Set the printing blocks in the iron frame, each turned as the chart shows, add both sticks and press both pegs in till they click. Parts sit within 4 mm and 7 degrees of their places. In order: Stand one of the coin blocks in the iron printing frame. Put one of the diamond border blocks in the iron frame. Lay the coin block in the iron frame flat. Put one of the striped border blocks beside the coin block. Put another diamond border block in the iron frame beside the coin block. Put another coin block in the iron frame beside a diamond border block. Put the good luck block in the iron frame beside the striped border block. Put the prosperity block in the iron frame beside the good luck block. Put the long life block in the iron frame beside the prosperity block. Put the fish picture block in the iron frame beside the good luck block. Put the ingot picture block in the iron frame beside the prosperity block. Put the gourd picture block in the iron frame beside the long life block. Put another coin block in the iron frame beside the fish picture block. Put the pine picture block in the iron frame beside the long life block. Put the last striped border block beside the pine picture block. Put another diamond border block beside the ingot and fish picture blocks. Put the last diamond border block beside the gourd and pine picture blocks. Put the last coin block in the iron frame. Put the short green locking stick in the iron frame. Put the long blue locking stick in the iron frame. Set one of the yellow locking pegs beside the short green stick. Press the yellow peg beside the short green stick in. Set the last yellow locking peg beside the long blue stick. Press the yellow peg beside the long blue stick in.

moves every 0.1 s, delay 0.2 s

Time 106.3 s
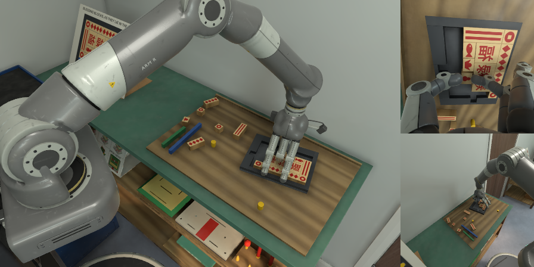C543 R574688425497600495456494410016t500478657i530611668m500518660r470608669e504557400

R500499499t500499500i500501500m500501500
Rt500498500i500499501m500502500
Rt500497500
Rt500498500i500505496m500503500r500507495
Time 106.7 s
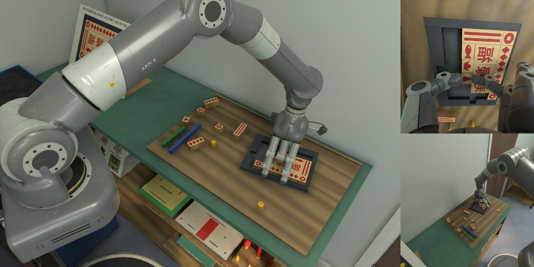C543 R574688424497600495456495410018t500478657i530612667m500519660r470608669e504557399

Ri500509493r500511492
R500499500r500513491
R500493500i500508493r500510492e500494496
R499487501500499500500i500505495r500506495
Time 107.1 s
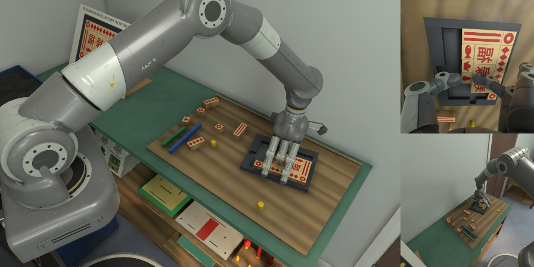C543 R574688424497600495456494410022t500476657i530619662m500521660r470617662e504557399

R493488504500495500500i500504496r500504497
R485493511500489500500i500505496
R472494522500481500500i500505496
R461493530500473500500i500505496
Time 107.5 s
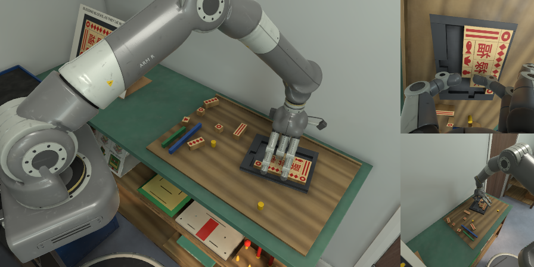C543 R571684427498600495464495407022t500476657i530620661m500521660r470625657e502552399

R455493533500469500500
R454496534500468500500
R455499535500468500500
R454501535499468500500
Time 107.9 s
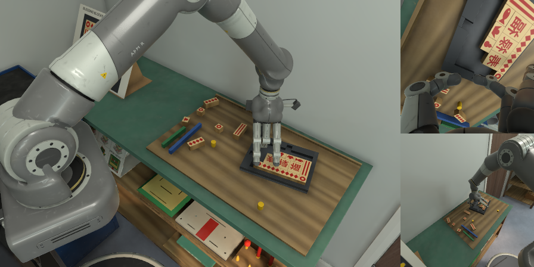C543 R552681441501600495509495401023t500476657i530625657m500521660r470625657e493544403

R455503534499469500500e485495510
R457505532500471501500e488498508
R465506527500475501500
R472506521500480500500
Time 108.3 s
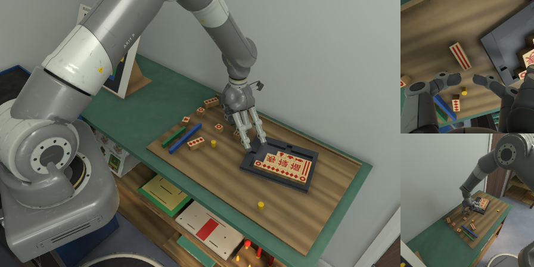C543 R532683456503600495554494416023t500476657i530625657m500521660r470625657e485541408

R481505514501487500500
R489503508501493501500
R495503503500497501500
R499504501
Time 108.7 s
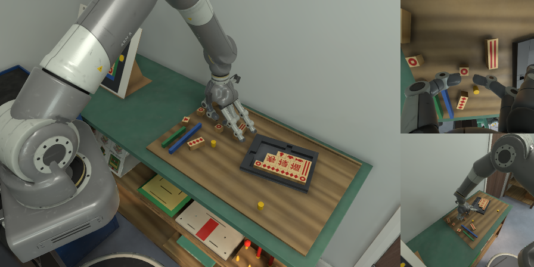C543 R522685462504600496572495431023t500476657i530625657m500521660r470625657e482542411

hold
hold
hold
hold
